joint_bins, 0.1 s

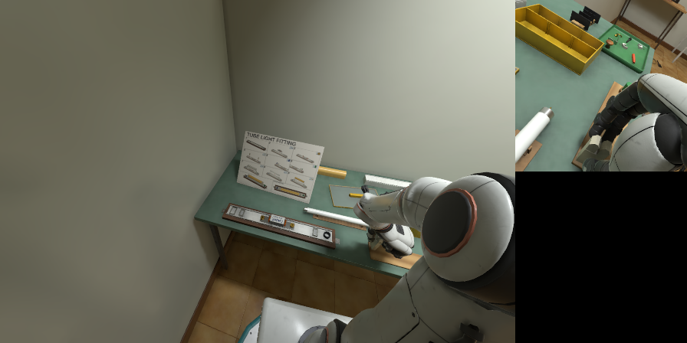R joints 16 6 136 -76 44 120, 468 -232 66, 17 -1 -99, -2 -100 1, 27, tips 22 42 176, 33 90 178, 9 91 178, -14 57 94, -30 56 85. Torso joints 478. Base. Camera 23 173 751, 73 15 -67, 20 -98 0

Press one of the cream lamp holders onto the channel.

128 128 128 128 128 128 50 128 128 128 128 128 128 128 128 128 128 128 128 128 128 128 128 128 128 128
